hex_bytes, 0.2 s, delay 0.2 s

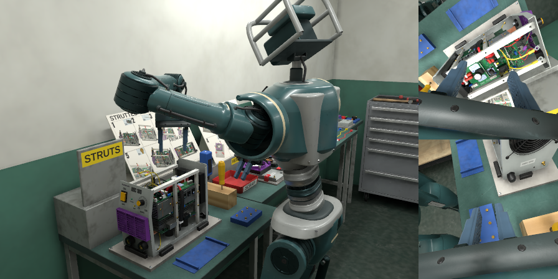R 114 512 1334, -44 70 -56, -77 2 64, 23. L -124 328 1127, -4 100 0, -98 -4 -17, 66. Base. Camera 1480, 0 26 97, 100 2 0

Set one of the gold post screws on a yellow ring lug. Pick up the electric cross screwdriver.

6717C78C87E183180ECAE70A7667F77EE7F062F66D800800800
